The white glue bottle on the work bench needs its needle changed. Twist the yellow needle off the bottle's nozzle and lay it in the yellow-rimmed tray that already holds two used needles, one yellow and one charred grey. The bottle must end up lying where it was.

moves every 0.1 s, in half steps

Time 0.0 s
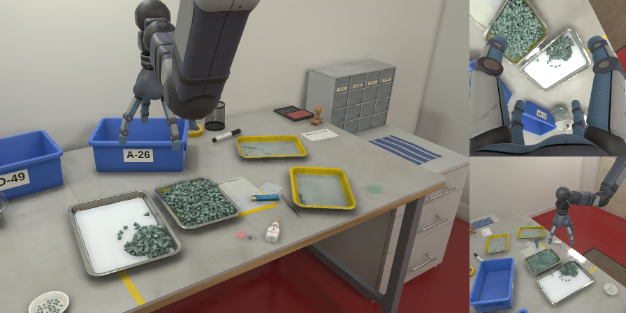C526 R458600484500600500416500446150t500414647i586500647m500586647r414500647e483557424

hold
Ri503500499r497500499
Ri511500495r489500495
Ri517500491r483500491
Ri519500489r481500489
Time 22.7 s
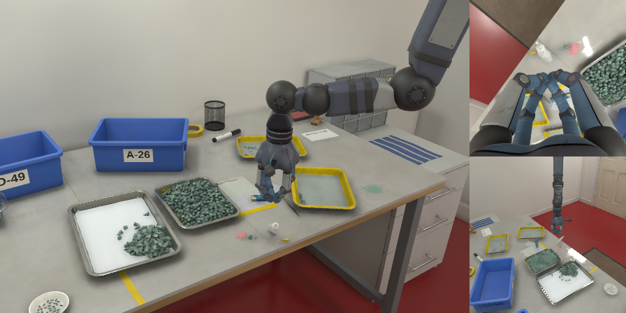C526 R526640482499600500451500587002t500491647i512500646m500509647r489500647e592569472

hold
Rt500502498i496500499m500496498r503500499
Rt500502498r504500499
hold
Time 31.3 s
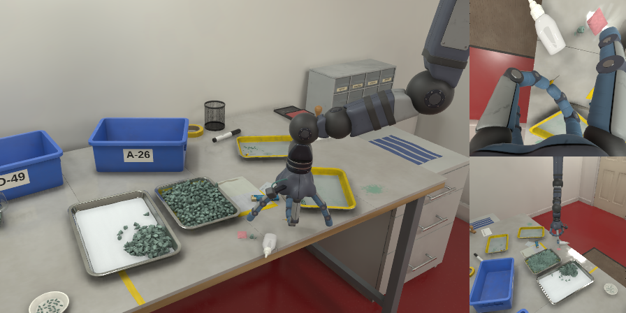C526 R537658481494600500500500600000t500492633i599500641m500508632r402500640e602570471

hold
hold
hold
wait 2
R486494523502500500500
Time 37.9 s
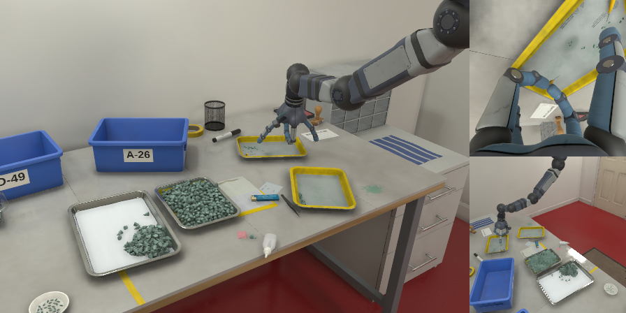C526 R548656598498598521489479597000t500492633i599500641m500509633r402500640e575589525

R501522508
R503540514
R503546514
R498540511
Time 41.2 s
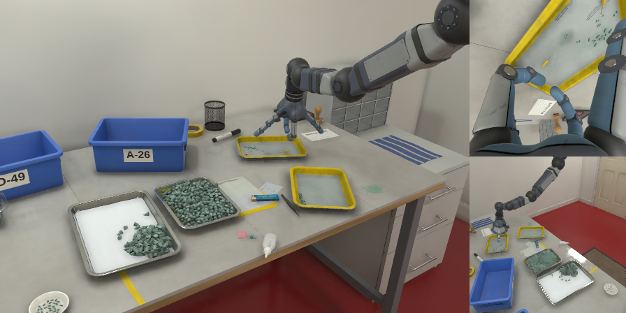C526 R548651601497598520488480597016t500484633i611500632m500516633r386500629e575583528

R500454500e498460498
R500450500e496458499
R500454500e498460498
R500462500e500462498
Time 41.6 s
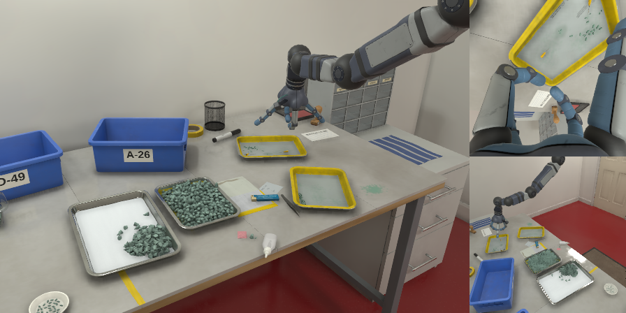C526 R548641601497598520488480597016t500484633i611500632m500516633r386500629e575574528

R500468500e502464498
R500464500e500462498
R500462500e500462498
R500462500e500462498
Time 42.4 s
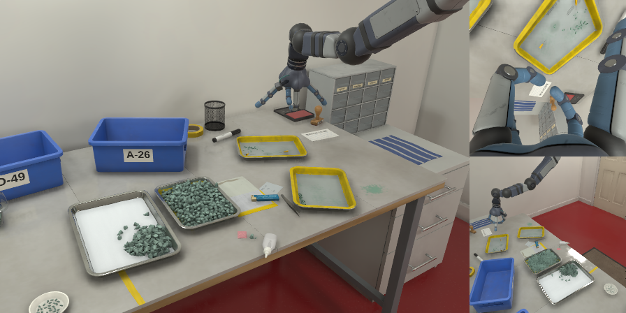C526 R548625601497598520488480597016t500484633i611500632m500516633r386500629e575558528

R500462500e502462498
R500462500e502462498
R500460500e500460498
R500460500e500460498
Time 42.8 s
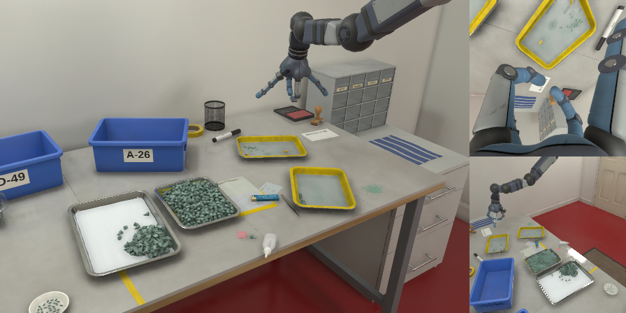C526 R549618601497598520488480597016t500484633i611500632m500516633r386500629e575550528

R500460500e500460498
R500460500e500460498
R500462500e502462498
R500470500e504464499
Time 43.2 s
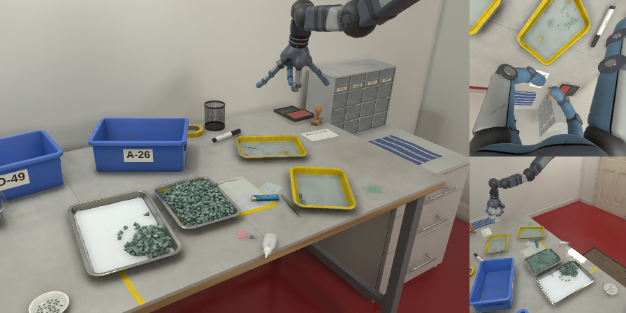C526 R548608601497598520488480597016t500484633i611500632m500516633r386500629e575541528

R500484500e506474499
R500494500
hold
hold
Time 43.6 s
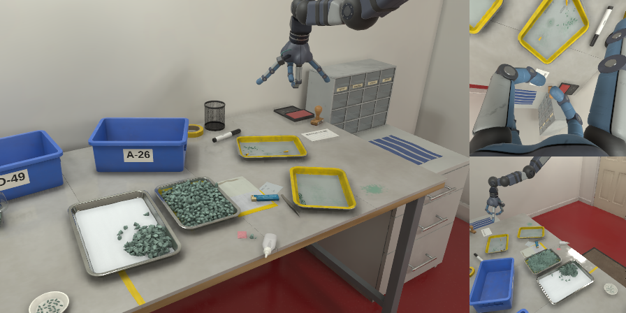C526 R549607600498598520488480597016t500484633i611500632m500516633r386500629e575538528

hold
hold
Rt500499501m500501501
Rt500488509m500511509
Rt500470515m500535517
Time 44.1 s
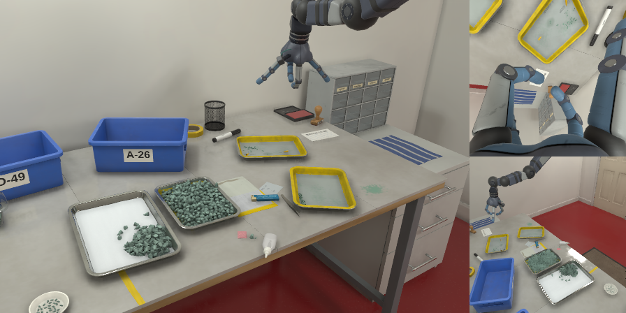C526 R548606601498598520488480597027t500478638i611500632m500521638r386500629e575538528

Rt500447515m500554515
Rt500444506m500554506
Rt500462499m500538498
Rt500480496m500522496
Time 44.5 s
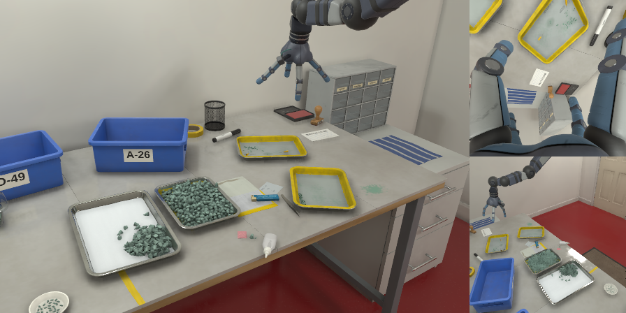C526 R548606601498598520488480597138t500422649i611500632m500576649r386500629e575538528

hold
Rt500496499
Rt500500499i503500497m500501499
R486506488500496500500t500512500m500496500
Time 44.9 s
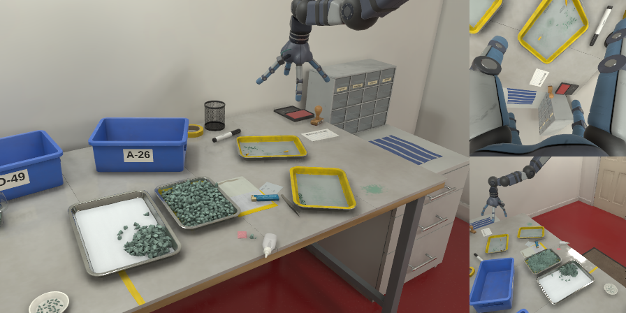C526 R548606601498598520488480597150t500415646i611500632m500585647r386500629e575538528

R466514472500492500500t500515500m500493500
R447524453498486500500t500512500m500490500
R436530438498482498500t500507500m500490500
R430532429498480498500t500504500m500490499
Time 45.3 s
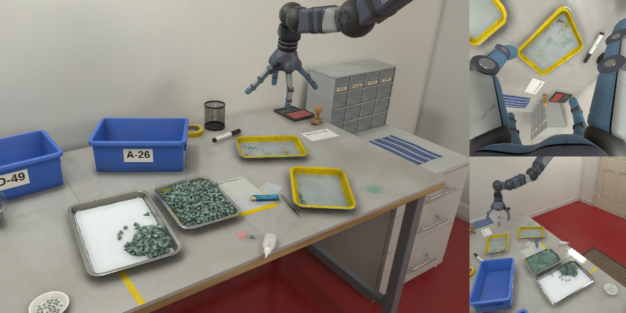C526 R537612590496598519477481595127t500431647i610500633m500573647r386500629e572541523

R429532425496480501500t500504500m500490499
R437532422496480501500t500504500m500490500
R441532419498478498500t500506500m500489500
R442532415498478498500t500506500m500489500
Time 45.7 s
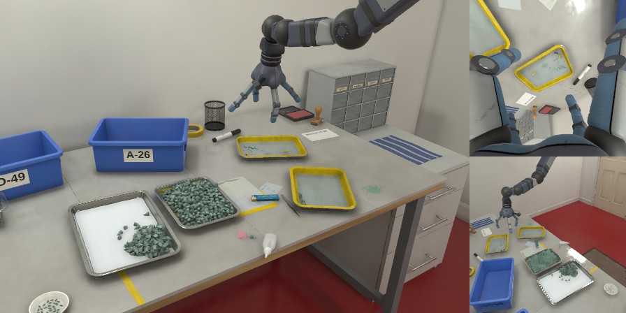C526 R523619572495599516462483591109t500436647i610500633m500561647r386500629e568546513

R446530414496478499500t500507500m500488500
R453532411496478499500t500507500m500489500
R457530410496478499500t500507500m500488500
R461530408496478499500t500507500m500488500
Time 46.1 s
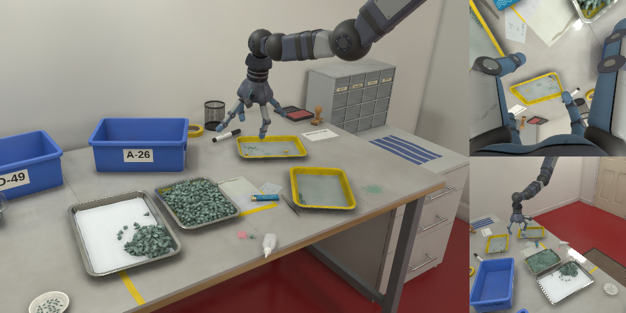C526 R513625553494599512448486584087t500445647i610500633m500548647r386500629e566551504

R465530407498478498500t500507500m500488500
R470532402498478498500t500508500m500488500
R474530401496478499500t500509500m500488500
R480528402496478499500t500510500m500488500
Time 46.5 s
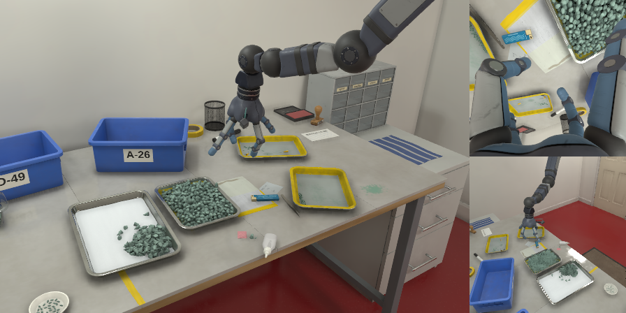C526 R507631535493599510436488576066t500453647i610500633m500536647r386500629e566555494

R486528401496478499500t500511500m500488500
R492530398496476499500t500511500m500489500
R496528399498476498500t500512500m500494500
R502528398497476496500t500511500m500496500
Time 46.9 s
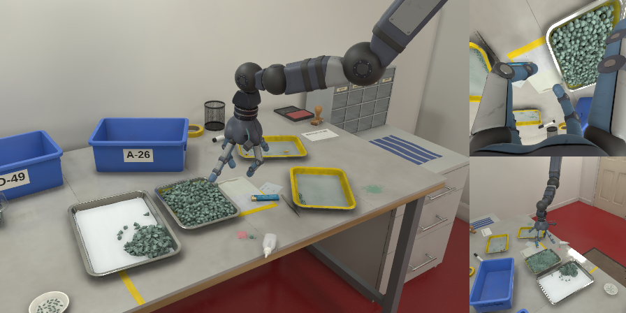C526 R506638510494600506422491562038t500469647i610500633m500523647r386500629e569559484

R508528397495476497500t500511500
R514528400495476497500t500504498m500492497r501500501
R521526401497476496500t500501500m500499500r499500500
R525524402497476496500t500502500
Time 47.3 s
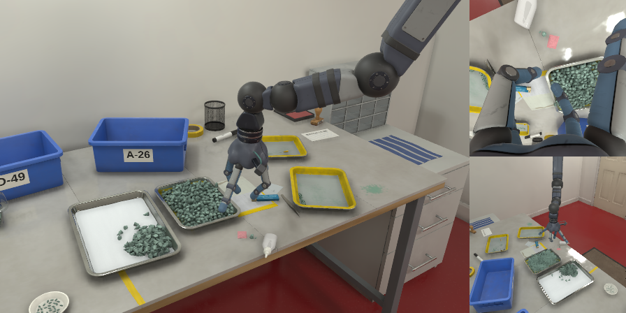C526 R509644489496600503412495548028t500475646i610500633m500519646r385500629e574563476

R531526403495476497500t500505499i503500497m500495498r501500501
R538526406495474497500t500500501i504500496m500502500r501500501
R544524407497474496500t500501500
R542522419497476496500i502500498r498500498
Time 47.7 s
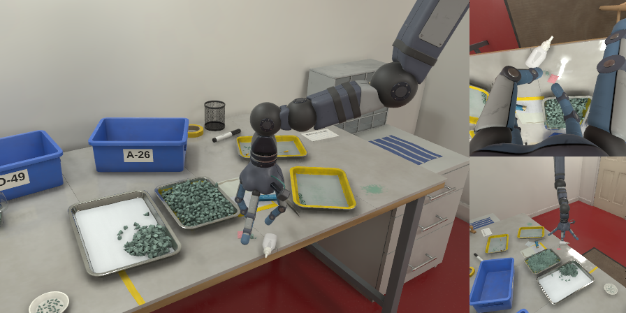C526 R518649468498600501405498530027t500477647i610500633m500520646r386500630e582566470

R538518438497482496500
R524510463498488498500t500501500
Ri503500498r498500498
hold
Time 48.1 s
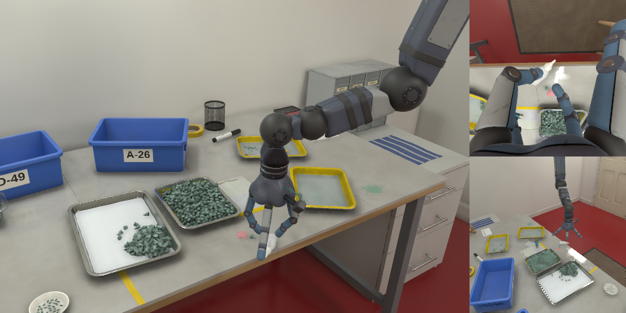C526 R522651462499600500403499523027t500478646i608500635m500521646r387500631e586567468

Ri504500497
R500500500i505500496
R500520500
R500546500
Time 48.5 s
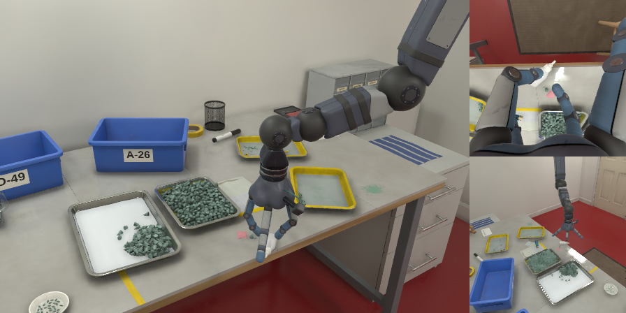C526 R522654462499600500403499523027t500479646i614500630m500521646r387500631e585567468

R498556500500502500500
R498550498
R500538498
R502526500
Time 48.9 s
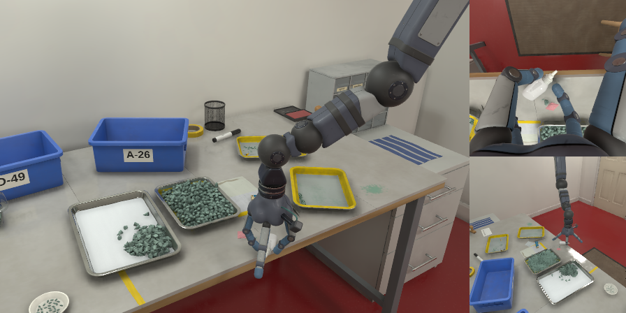C526 R522664462500600500403500524027t500479646i615500629m500521646r387500631e578565467

R500514502
hold
R500500500
hold
Rr498500498
Rt500504500m500497500
Rt500505500m500496500
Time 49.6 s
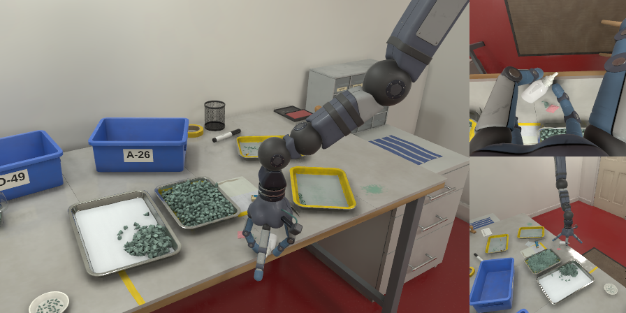C526 R522665462499600500403499524026t500479647i615500629m500521646r387500631e577564467

Rt500505500
Rt500505500m500496500
Rt500505500m500496500
Rt500505500m500496500
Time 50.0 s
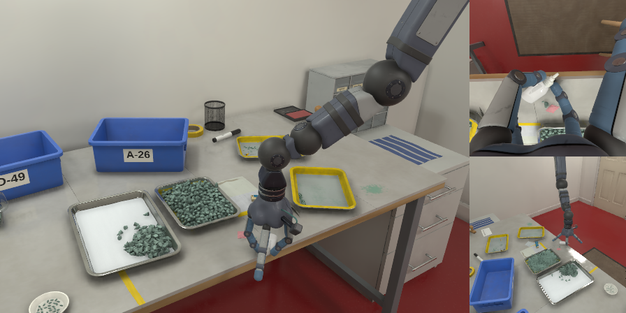C526 R522665462499600500403499524015t500486647i615500629m500517647r388500631e577564467

Rt500501500m499500500
Rt500502498i498500502m500497498r499500499
Ri497500503m500496498r501500500
Rt500503499m500495498
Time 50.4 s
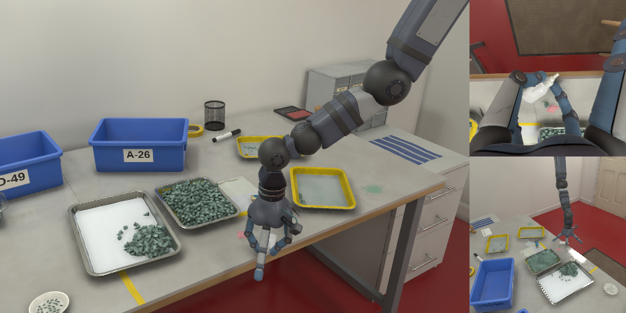C526 R522665462499600500403499524014t500487646i614500630m500516646r389500632e577564467

Ri497500502r501500500
hold
Ri499500501
R500496500i497500502m500496499
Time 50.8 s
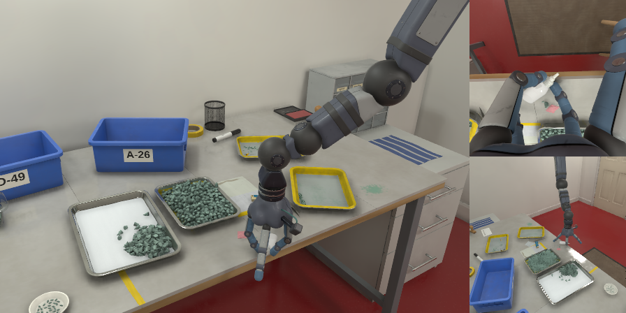C526 R522665462499600500403499524013t500487647i610500633m500516647r394500636e577564467

R500490502i497500502
R501482506i499500501r495500496
R502472510i501500500
R503466516
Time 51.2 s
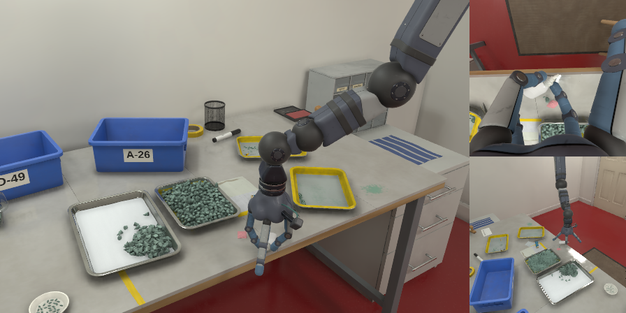C526 R522661463499600500403499524013t500487647i610500634m500516647r393500636e581566468

R504466520500502500500t500502499i502500499r496500496
R505468526m500497499
R506470531500502500500
R506476533i501500499
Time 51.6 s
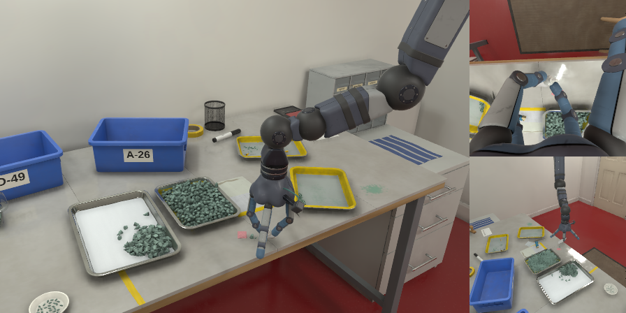C526 R523654468499600500403499526013t500487647i610500633m500516647r393500636e586567470

R506482531502502500500i499500500r495500496
R505488526
R505494517500502498500
R504498509
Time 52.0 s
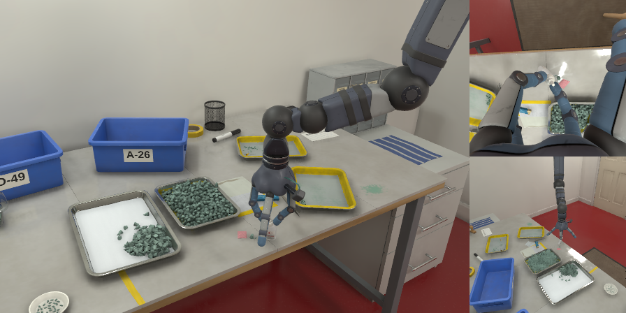C526 R524652474500600500404500527012t500487647i609500633m500515647r389500632e588568471

R499498504i501500500
hold
hold
R498500502494500503500
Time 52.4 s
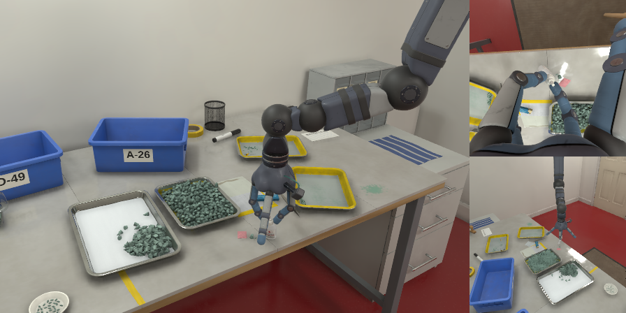C526 R524651474500600500404500527012t500487647i611500633m500515647r388500632e588568471

R499500508487500504500
R502502512483500505500
R504502509483500505500
R504502509481500506500
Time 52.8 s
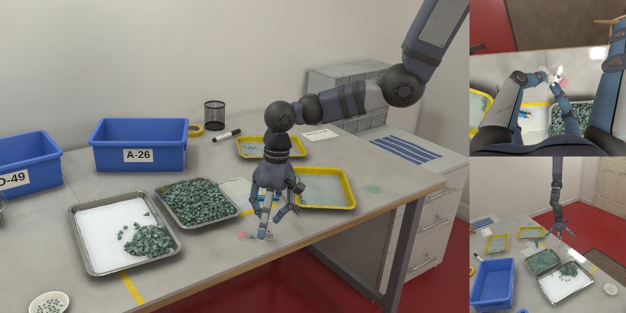C526 R524651476496599489404499527012t500487647i610500633m500515647r388500632e588568476

R502502512481500506500
R500504510483500505500
R501504506484500503500
R503504504490500502500
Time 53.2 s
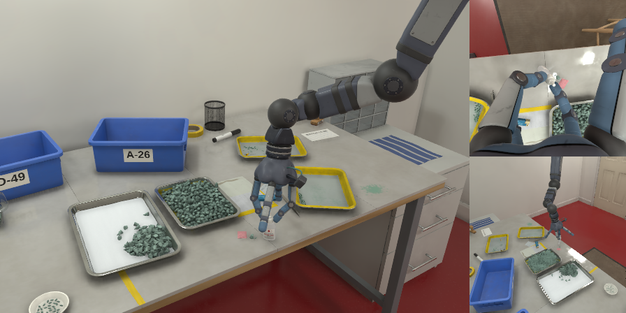C526 R525652477493597477404500527012t500487647i610500633m500515647r388500632e586567481

R500504502
hold
R500502500m500498499
hold
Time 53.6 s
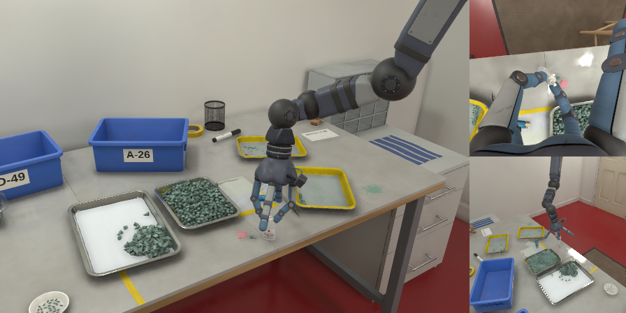C526 R525653477493597475404500527011t500488647i610500633m500515647r388500632e585566482

hold
R501500506
R502500510
Rt500501500m500499500
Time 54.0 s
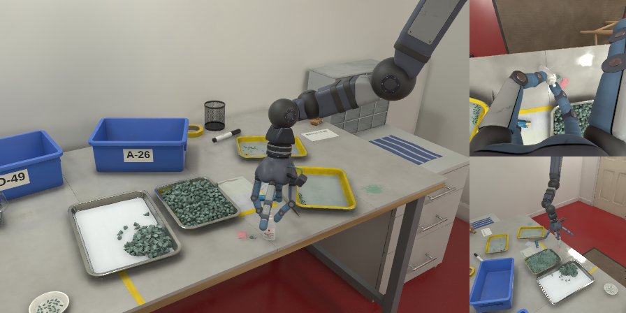C526 R525653479493597475404500527011t500487647i610500633m500515647r388500632e585566482

Rt500499500m500501500
hold
Rt500499500m500501500
Rt500498500m500502500
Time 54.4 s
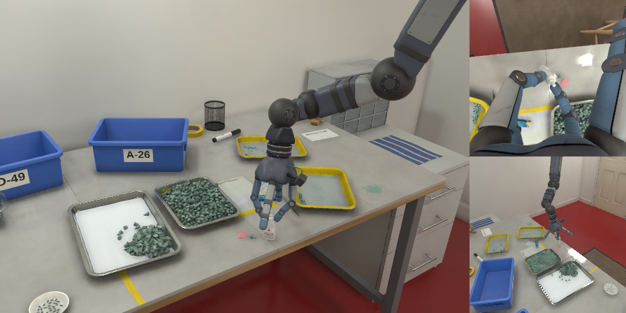C526 R525653479493597475404500527013t500487647i610500633m500516647r388500632e585566482

Rt500497500m500503500
Rt500494500i501500499m500504500r499500499
Ri503500498m500503500r498500498
Ri503500497
